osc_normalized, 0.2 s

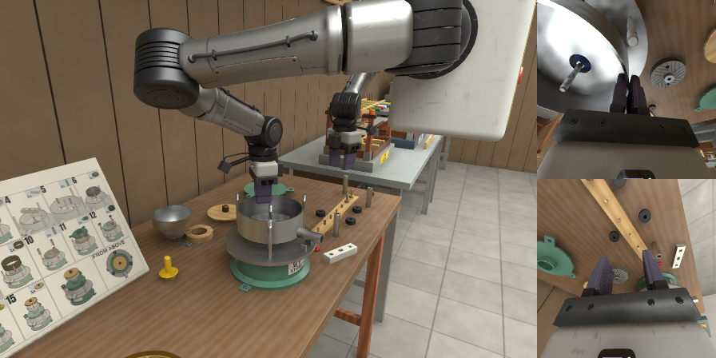R 296 -202 189, 0 0 -100, -92 39 0, 47. L 391 88 155, -1 1 -100, 73 -69 -1, 6. Base. Camera -71 789 505, 50 -79 -34, -84 -54 1

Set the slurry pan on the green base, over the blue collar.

[0.000, 0.000, 0.000, 0.000, 0.000, 0.000, 0.01, 0.001, -0.001, -0.021, 0.000, 0.000, 0.000, 1.00, 0.000, 0.000, 0.000]
